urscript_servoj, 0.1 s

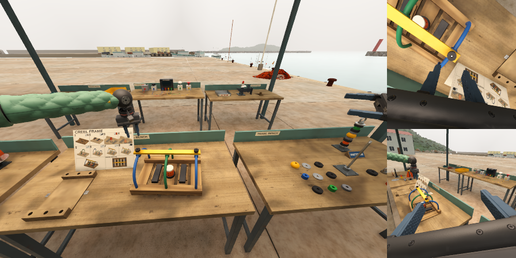R joints -7 61 47 106 -50 70 -58, 585 -656 578, 63 77 -7, 76 -60 26, 110. L joints 106 51 -107 103 -81 83 -113, 784 287 350, 0 0 -100, -30 95 0, 42. Torso joints 752. Base. Head -4 31. Camera 150 -10 755, 85 -6 -52, -7 -100 0
servoj([-0.1193, 1.0590, 0.8153, 1.8494, -0.8729, 1.2159, -1.0196]) # right
rq_move(0) # right
servoj([1.8505, 0.8988, -1.8670, 1.7934, -1.4163, 1.4531, -1.9761]) # left
rq_move(158) # left
set_torso([0.752])
set_base([0.000, 0.000, 0.0000])
set_head([-0.0730, 0.5386])

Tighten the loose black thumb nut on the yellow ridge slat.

halt
